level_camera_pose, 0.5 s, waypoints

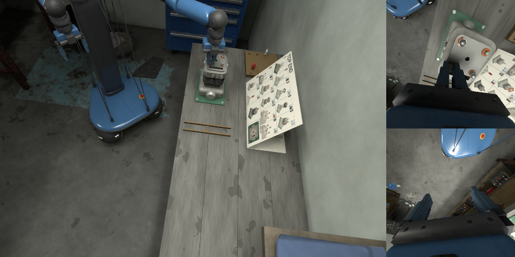R -489 853 899, 6 99 -8, 78 0 63, 94. L 151 834 879, 0 100 0, 100 0 10, 13. Base. Camera 1046, 7 86 51, 100 -8 0
R378713475506599492578500563094 L538709470500600500600500510013 B500500500

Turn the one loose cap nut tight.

L538709470500600500549500413000
